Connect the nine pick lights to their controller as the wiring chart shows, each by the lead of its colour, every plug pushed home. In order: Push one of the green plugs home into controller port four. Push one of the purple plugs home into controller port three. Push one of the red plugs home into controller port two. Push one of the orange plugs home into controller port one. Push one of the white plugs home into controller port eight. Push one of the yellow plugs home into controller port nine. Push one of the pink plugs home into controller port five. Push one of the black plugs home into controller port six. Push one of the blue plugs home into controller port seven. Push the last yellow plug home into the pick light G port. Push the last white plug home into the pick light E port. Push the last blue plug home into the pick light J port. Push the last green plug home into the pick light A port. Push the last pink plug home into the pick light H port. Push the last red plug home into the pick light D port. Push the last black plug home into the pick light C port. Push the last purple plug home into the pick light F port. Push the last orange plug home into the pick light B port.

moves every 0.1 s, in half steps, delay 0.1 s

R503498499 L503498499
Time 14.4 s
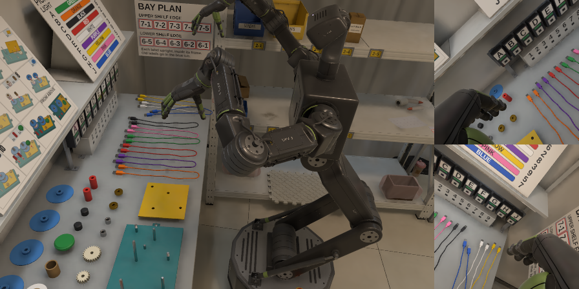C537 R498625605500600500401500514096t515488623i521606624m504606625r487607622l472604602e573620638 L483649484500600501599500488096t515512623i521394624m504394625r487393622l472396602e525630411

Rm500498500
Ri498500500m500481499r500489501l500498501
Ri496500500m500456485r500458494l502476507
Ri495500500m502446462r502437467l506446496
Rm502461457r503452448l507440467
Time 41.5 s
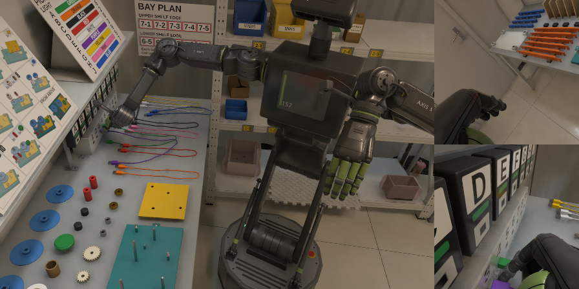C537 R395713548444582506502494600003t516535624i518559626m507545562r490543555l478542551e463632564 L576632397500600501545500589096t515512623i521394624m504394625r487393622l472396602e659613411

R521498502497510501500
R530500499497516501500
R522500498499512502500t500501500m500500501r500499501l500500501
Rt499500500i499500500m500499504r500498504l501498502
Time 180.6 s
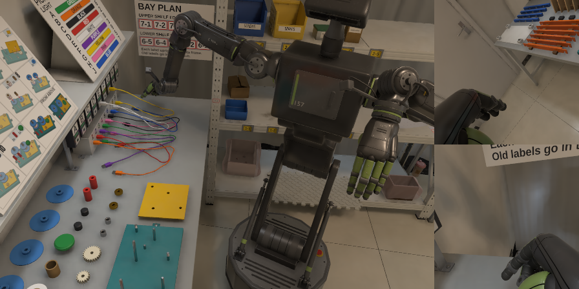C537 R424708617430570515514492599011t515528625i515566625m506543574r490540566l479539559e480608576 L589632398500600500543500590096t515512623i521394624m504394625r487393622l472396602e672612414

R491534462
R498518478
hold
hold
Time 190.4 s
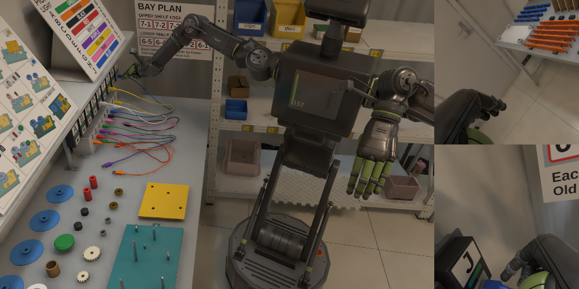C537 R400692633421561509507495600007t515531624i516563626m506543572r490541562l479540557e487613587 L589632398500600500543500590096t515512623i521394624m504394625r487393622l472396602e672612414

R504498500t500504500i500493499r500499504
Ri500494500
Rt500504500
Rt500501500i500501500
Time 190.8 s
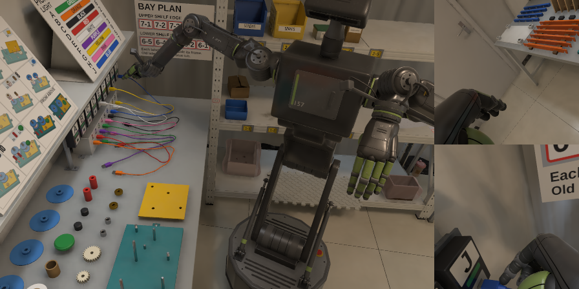C537 R400692633421561509507495600002t515534624i516558626m506543574r490540566l478539559e488613587 L589632398500600500543500590096t515512623i521394624m504394625r487393622l472396602e672612414

Rt501507498i502491497m500500499r500500499l501501499
Rt501506498i502492497m500500497r500500497l501501498
R495496496t501506498
R485496490m500500497r500500497l500500498
R477496487r500501498
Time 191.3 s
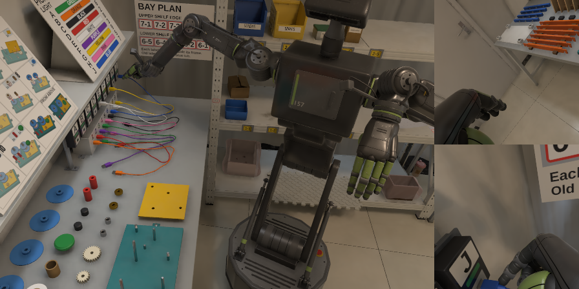C537 R400692633421561509508495600000t515536624i517557625m506544572r490540564l479540557e488613587 L589632398500600500543500590096t515512623i521394624m504394625r487393622l472396602e672612414

R472498485i501492498
R475500488t505505499i501490497
Rt508505500i502486496m500500499
R490504492t503507498i502485495
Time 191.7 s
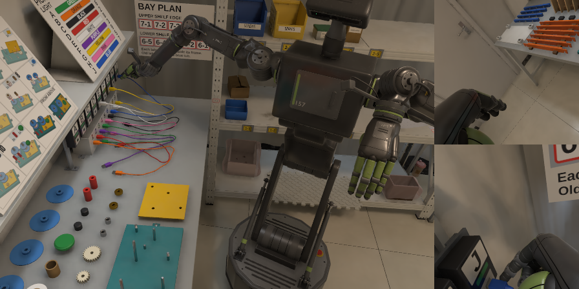C537 R397691632421561509508495600001t514536623i516561626m506544570r490541562l479539556e486615585 L590631398499600500543500590096t515512623i521394624m504394625r487393622l472396602e672612414

Rt501508498i503484495r500500499l500501499
Rt501509497
R496500494t500504499i501492498
R497498501t500499500i499500500r500500501l500499501
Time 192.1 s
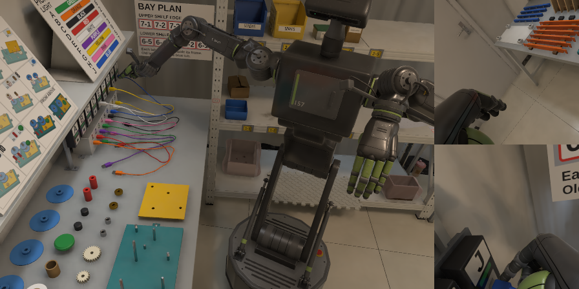C537 R396691632421561510508495600001t516536624i516560626m506544569r490541561l478540555e485615585 L589631398500600500543500590096t515512623i521394624m504394625r487393622l472396602e672612414

R497498501t500497500i499502500
Rt501496500i500504500
Rt500492500i499508499m500500502r500500501l500500501
Rt500494500r500500502l501500502
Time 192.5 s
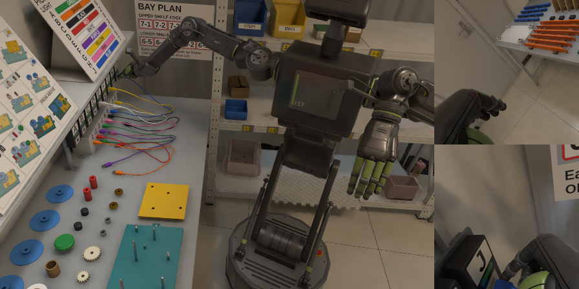C537 R395691632421561509507495600005t516533624i515563626m506544569r490541562l478539556e485615585 L589632398500600500543500590096t515512623i521394624m504394625r487393622l472396602e672612414

Rt499496500i500504499m500500502
Ri500500499m500500502r500500502l500500502
R514496501i500499500m500500502r500500502
R530498505i500499500m500500502l500500501
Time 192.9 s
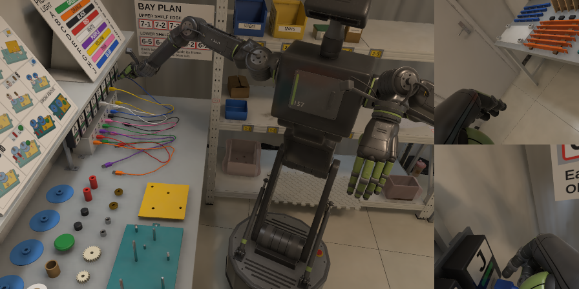C537 R396691632421561509507495600014t515527624i515568625m507544572r490541564l479539558e485615585 L589632398500600500543500590096t515512623i521394624m504394625r487393622l472396602e672612414

R530498505
R516496502i500499500
hold
hold
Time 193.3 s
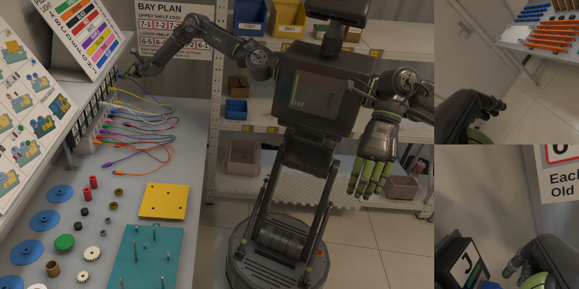C537 R400691633421561509507495600014t515527624i515568625m507543574r490541566l478539559e488613587 L589632398500600500543500590096t515512623i521394624m504394625r487393622l472396602e672612414

hold
R496498499
R490498498
R486498497
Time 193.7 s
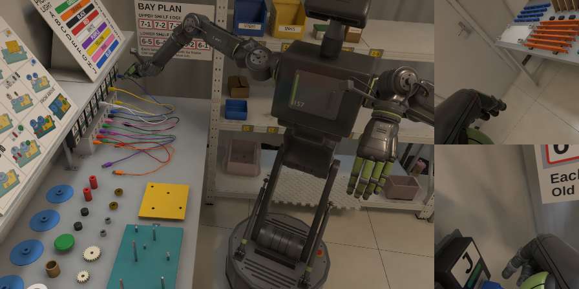C537 R400691633421561509507495600014t515527624i515568625m507543574r490541566l478539559e488613587 L589632398500600500543500590096t515512623i521394624m504394625r487393622l472396602e672612414

R486498497
hold
hold
hold
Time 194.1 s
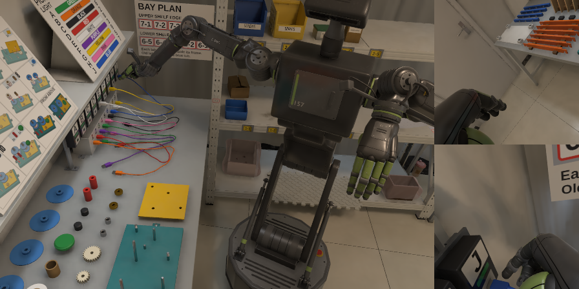C537 R397692633421561509507495600014t515527624i515568625m507543574r490541566l478539559e486615586 L589632398500600500543500590096t515512623i521394624m504394625r487393622l472396602e672612414

Rt500504500i500495500
hold
Ri500495500
Rt500503500i501495500
Ri501495500
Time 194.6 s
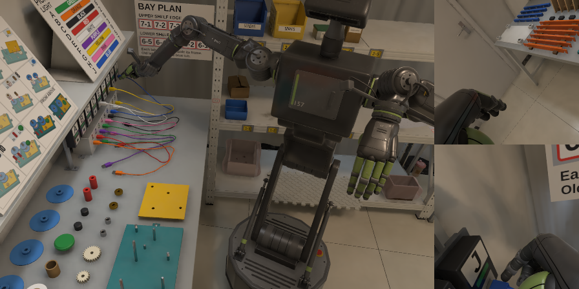C537 R397691633421561509507495600008t515530624i515563625m507544574r490541566l478539559e486614586 L589632398500600500543500590096t515512623i521394624m504394625r487393622l472396602e672612414

Rt500503500i501495500
Rt500503501i500499500
Rt500501500
Rt500508497i501489496m500500499r500500499l500500499
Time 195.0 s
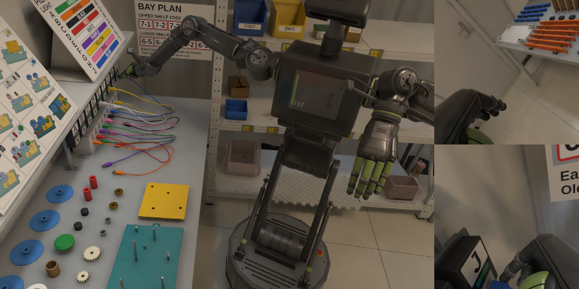C537 R397691633421561509507495600004t515533624i516559626m507544574r490541566l478539559e486614586 L589632398500600500543500590096t515512623i521394624m504394625r487393622l472396602e672612414

Rt501517493i503479492m500500497r500500497l501500497
Rt502525489i505472487
Rt503524490i505474488m500500497r500500497l501501497
Rm500500497r500500497
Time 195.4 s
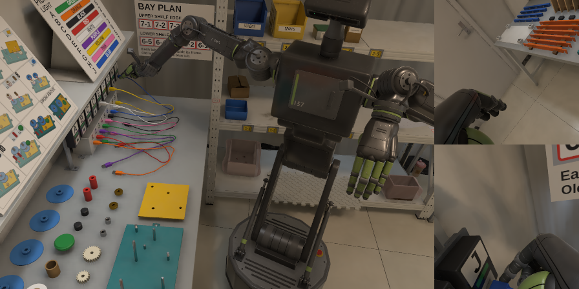C537 R397692633421561509508495600001t515535623i516557625m507544571r490541563l479539557e486615586 L589632398500600500543500590096t515512623i521394624m504394625r487393622l472396602e672612414

Rm500500497l500500498
Rm500500497r500500497l500500498
hold
Rm500500497r499501497l500501498
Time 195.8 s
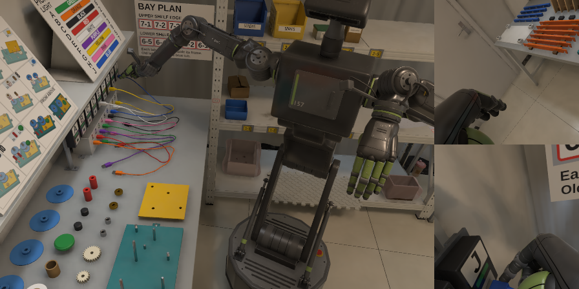C537 R397691633421561509508495600001t516535623i516558625m507544567r491541559l479540554e486614586 L589632398500600500543500590096t515512623i521394624m504394625r487393622l472396602e672612414

R496496499t503528487i506470484m500500497l500501498
R489496500t503529486i506468483m500500497
R489496502t502515495i503483494m500500499
R493498502t501499500i501500500m500500502r501500501l500499501
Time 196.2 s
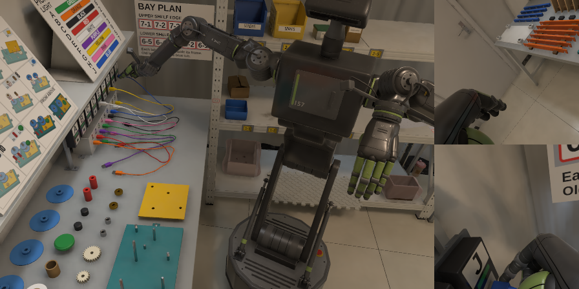C537 R396691633422561509508495600001t514535623i516558625m507544564r490541557l478541552e485615585 L589632398499600500543500590096t515512623i521394624m504394625r487393622l472396602e672612414

R497500501t502497501i500502500
R502500501t503497500i500502499
R511500500t502498500
R524496499i500501500
